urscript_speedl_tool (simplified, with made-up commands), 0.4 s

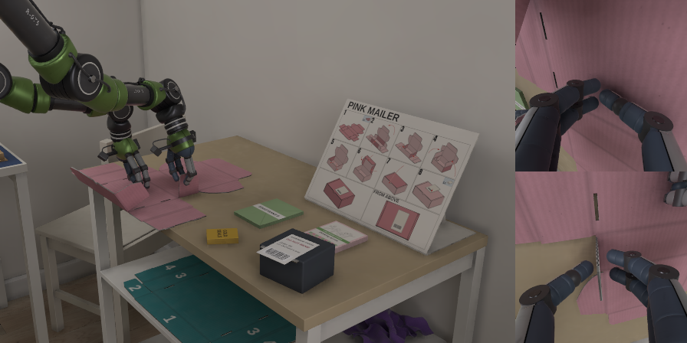R -204 619 1623, -1 97 26, -64 -21 74, 16, tips 0 -17 145, 12 15 147, -12 16 147. L -330 662 1670, 41 83 -38, -46 55 70, 0, tips 0 7 144, 12 -9 147, -12 -10 146. Base. Camera 1481, 0 35 94, 100 0 0

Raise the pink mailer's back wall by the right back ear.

right: speedl(in_tool([0.000, 0.000, 0.000, 0.00, 0.00, 0.00]), a=5)
right: rq_move(254)
right: set_thumb([0.000, 0.014, 0.000])
right: set_index([0.000, -0.017, 0.000])
right: set_middle([0.000, -0.014, 0.000])
left: speedl(in_tool([0.000, 0.000, 0.000, 0.00, 0.00, 0.00]), a=5)
left: rq_move(183)
left: set_thumb([0.000, 0.000, 0.000])
left: set_index([0.000, 0.000, 0.000])
left: set_middle([0.000, 0.000, 0.000])
set_base([0.000, 0.000, 0.000])
